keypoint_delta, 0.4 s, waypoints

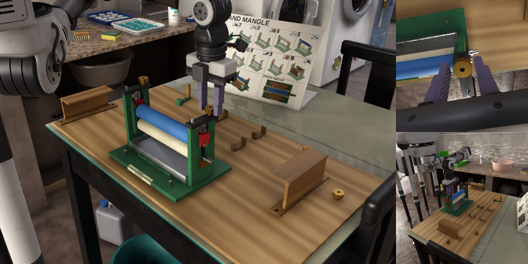R 28 392 812, 0 100 0, 74 0 -68, 35. Base. Camera 609, 0 49 87, 100 0 0

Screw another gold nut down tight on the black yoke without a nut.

R500500499487500473514500527 B500500500
